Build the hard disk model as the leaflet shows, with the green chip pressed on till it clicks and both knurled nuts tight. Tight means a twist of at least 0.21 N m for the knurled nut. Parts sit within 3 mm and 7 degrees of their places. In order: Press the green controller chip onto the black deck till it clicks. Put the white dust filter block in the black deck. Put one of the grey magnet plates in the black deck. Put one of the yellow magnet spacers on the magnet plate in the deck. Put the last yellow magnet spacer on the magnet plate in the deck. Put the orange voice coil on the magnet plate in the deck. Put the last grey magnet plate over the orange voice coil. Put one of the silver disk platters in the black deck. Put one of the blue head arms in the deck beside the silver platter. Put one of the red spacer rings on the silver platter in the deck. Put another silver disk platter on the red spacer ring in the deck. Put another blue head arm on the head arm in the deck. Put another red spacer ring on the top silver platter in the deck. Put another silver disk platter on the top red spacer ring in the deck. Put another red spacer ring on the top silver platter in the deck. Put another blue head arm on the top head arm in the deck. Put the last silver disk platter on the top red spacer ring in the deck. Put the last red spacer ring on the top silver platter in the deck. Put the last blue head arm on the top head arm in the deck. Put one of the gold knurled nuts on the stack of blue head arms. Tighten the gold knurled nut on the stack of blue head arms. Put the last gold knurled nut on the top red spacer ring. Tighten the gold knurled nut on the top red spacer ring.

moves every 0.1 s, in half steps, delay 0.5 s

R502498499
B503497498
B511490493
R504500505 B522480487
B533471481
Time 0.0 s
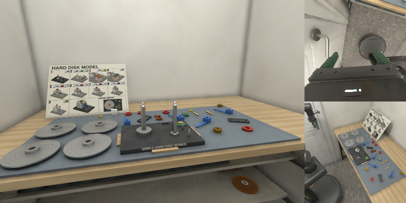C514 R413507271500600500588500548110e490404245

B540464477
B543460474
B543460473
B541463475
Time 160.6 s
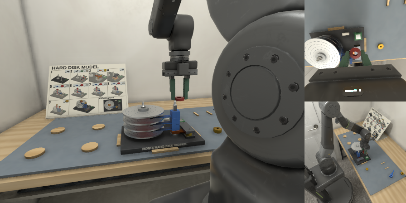C514 R519531385501600500597499525035e525405321

R464514483
R481514491
hold
R499500498
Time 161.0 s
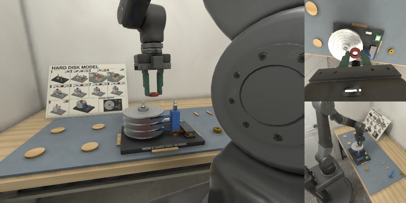C514 R499526378500600500591500542035e520404315

hold
hold
hold
R502500499
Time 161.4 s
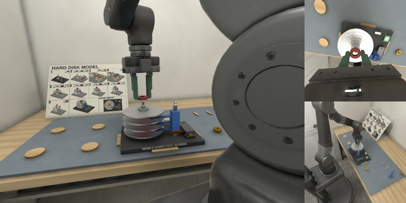C514 R493529376500600500591500543035e517404315

R504500499
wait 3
R502514501
R502526501
R501528502
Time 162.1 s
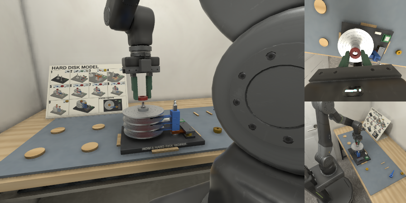C514 R494529376500600500591500543035e517404315

R500522500502498499500
R499516498
R501514498500500500500
hold
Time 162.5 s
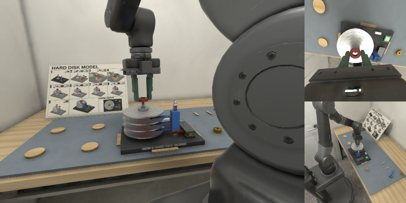C514 R494532376500600500591500543035e516405317

hold
hold
R502502499500500500515
R502502499500500500509
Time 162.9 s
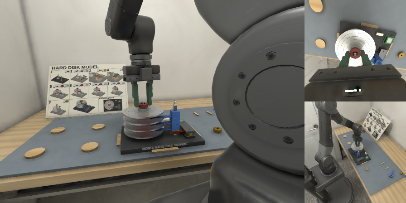C514 R494536376500600500590500543035e514407320

hold
hold
R499486498
R499462498
R519452507500502500500
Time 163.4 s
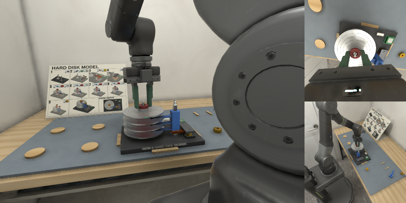C514 R494536376500600500590500543042e514407320

R553462527500504500500
R581480544500512500500
R597496552500524500500
R602508555500536500500
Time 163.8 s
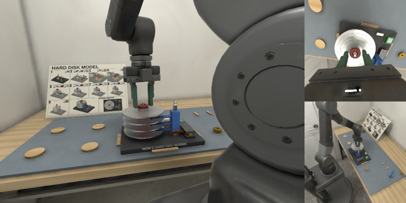C514 R494533376500600500590500543044e515406318

R605514556499546498500
R605518556501550498500
R604520554501550498500
R604520554502550499500
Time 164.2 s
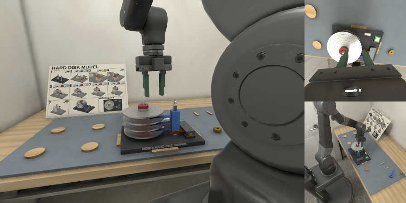C514 R509528385500600500594500534044e522405320

R605522556502550499500
R605524556499550498500
R602526555499550498500
R602526555501550498500
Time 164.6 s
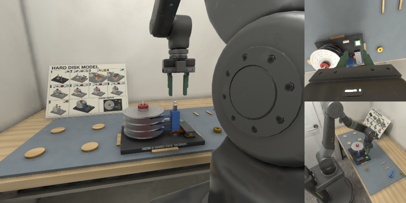C514 R531532397500600500600500499044e528408331

R602526555501550498500
R600530553502550499500
R600532553500550500500
R597534550500542500500
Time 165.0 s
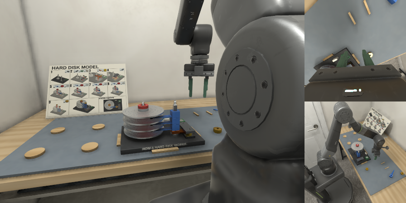C514 R553537410500600499593500463044e537415344

R590534546501530498500
R575534539501518498500
R559532531502508499500
R543530521502502499500
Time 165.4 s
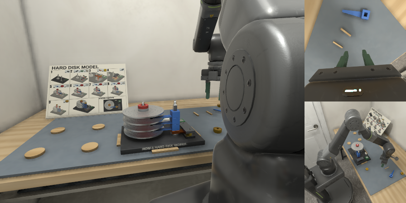C514 R575543422500600499573500431044e548425357

R527526513
R512518505
R502508501
hold
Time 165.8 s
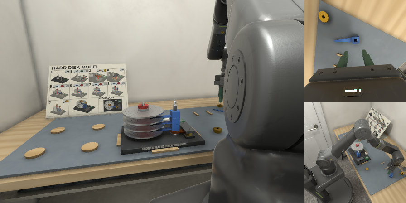C514 R592551432500600499561500421044e558436366

hold
hold
hold
R497496497
